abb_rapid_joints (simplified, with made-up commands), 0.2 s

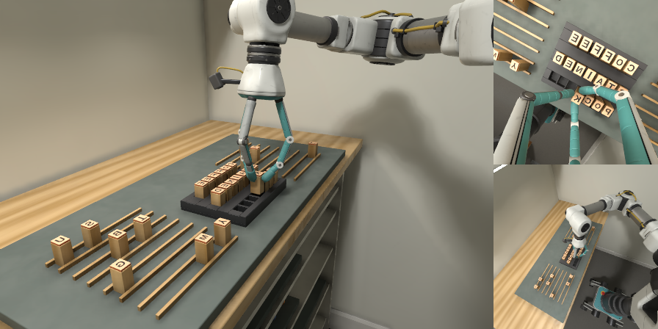R joints 84 57 -74 116 -88 92 -29, 432 -155 81, 0 14 -99, -3 -99 -14, 15, tips 0 -9 198, 14 6 199, -16 7 199. Torso joints 305. Base. Camera 154 386 339, 45 -82 -36, -88 -48 -1
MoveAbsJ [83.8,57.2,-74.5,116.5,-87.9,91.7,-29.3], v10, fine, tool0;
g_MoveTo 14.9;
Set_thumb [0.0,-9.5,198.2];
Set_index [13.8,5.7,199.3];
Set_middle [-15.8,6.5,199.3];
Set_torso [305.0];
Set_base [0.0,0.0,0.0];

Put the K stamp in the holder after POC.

MoveAbsJ [82.9,57.3,-74.9,116.7,-88.8,90.8,-29.4], v40, fine, tool0;
g_MoveTo 0.3;
Set_thumb [0.0,-8.3,197.8];
Set_index [4.9,4.3,197.2];
Set_middle [-8.5,5.2,197.1];
